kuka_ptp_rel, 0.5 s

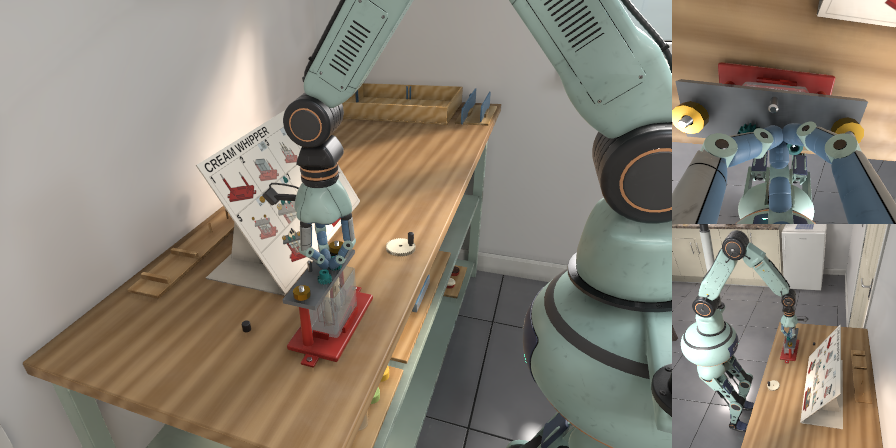R joints -5 24 117 -1 34 119, 427 37 950, 0 -1 -100, -39 -92 1, 2, tips 0 -9 145, 8 2 146, -10 0 146. Torso joints 311. Base. Camera 96 679 1421, 38 -79 -49, -91 -40 -7

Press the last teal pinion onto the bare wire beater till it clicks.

PTP_REL {A1 -0.09, A2 -1.43, A3 -0.31, A4 -0.01, A5 1.77, A6 0.07}
GRIP(26.7)
SET_thumb({thumb_x 0.0, thumb_y -11.3, thumb_z 1.2})
SET_index({index_x 12.4, index_y 7.1, index_z 2.2})
SET_middle({middle_x -12.0, middle_y 7.7, middle_z 1.9})
